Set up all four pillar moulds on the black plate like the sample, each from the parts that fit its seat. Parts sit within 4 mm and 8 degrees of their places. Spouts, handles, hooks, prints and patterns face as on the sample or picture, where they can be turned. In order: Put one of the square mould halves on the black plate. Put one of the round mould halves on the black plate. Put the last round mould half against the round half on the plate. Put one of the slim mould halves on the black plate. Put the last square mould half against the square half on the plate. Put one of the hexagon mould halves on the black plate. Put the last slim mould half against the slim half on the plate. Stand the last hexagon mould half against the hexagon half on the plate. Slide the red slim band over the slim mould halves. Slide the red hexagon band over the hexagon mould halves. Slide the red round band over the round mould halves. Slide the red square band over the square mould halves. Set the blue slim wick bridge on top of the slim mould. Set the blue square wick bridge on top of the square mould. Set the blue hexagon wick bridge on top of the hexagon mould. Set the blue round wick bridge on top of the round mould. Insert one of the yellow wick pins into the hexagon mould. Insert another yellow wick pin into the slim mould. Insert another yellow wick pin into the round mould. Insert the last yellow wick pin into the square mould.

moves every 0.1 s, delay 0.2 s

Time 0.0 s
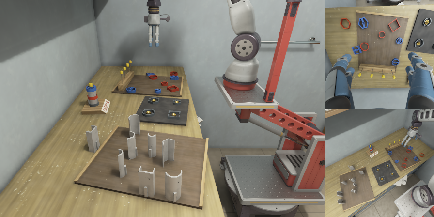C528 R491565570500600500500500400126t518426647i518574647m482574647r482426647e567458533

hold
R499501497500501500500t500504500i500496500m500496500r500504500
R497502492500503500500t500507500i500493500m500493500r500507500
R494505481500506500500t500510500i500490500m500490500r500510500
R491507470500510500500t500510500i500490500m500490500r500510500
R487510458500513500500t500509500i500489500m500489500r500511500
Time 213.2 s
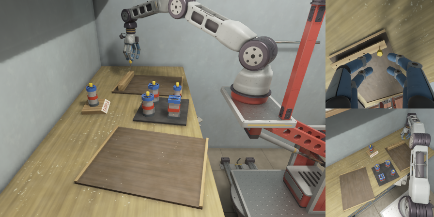C528 R455596599500600500549500587036t518474647i518526647m482525646r482475647e527516539

R500514500t500505500i500495500m500496500r500505500
Rt500505500i500495500m500496500r500505500
R500504500t500505500i500495500m500496500r500505500
Rt500505500i500495500m500496500r500505500
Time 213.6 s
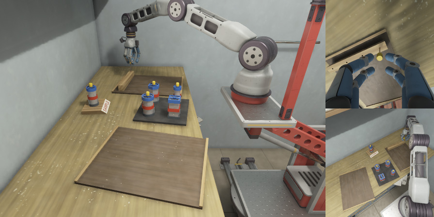C528 R455602599500600499549500587024t518480646i518520647m482521646r482480647e526519540

R500500500t500505500i500495500m500496500r500505500
Rt500505500i500495500m500496500r500505500
Rt500505500i500494500m500496501r500505500
Rt500499500i500499500m500496501
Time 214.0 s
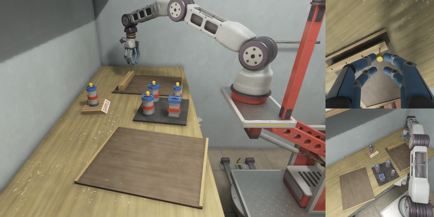C528 R455603599500600499549500587013t518486647i518515647m482516646r482486647e526520540

Rm500496500
Rt500505498i500493497m500497498r500504498
Rt500510496i500488495m500492496r500509496
Rt500514495i500483493m500488494r500514493
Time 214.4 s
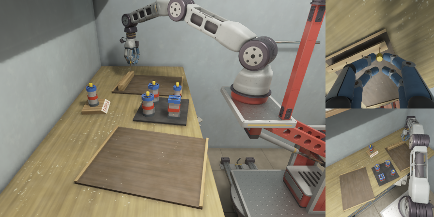C528 R455603599500600499549500587014t518485647i518515648m482512647r482490647e526519540

Ri500482493
hold
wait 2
R500494500
R500485500
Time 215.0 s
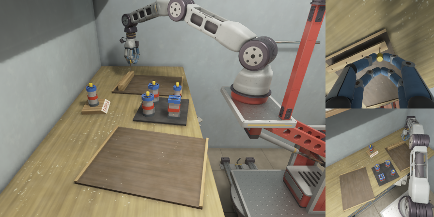C528 R455603599500600499549500587010t518488647i518513647m482508644r482496644e526519540

R500472500
R501464497
R506464489
R511471478
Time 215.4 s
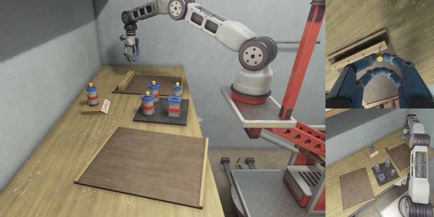C528 R455597599500600499549500587010t518488647i518513647m482508644r482496644e527518540

R518481465
R523487455
R526490448
R526491447
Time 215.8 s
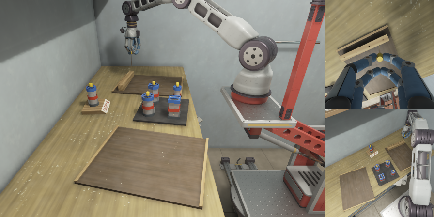C528 R459585591500600500549500587010t518488647i518513647m482508644r482496644e531502534

R527491447
R527491447
R527490447
R527490447
